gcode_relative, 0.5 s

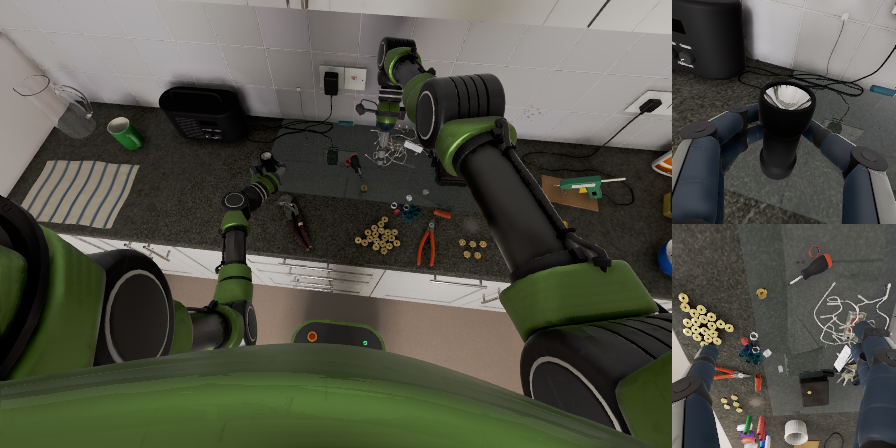R 680 -64 220, -1 0 -100, 100 0 -1, 126, tips 0 -75 146, 12 74 147, -12 74 147. L 649 297 105, 91 17 -37, 21 -98 6, 27, tips 0 22 144, 12 -22 146, -12 -23 146. Camera 95 8 898, 41 5 -91, 11 -99 0

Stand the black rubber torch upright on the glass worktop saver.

T2 G91 G1 X4.4 Y-5.5 Z-23.4 A1.3 B-3.6 C-0.5 S13.0
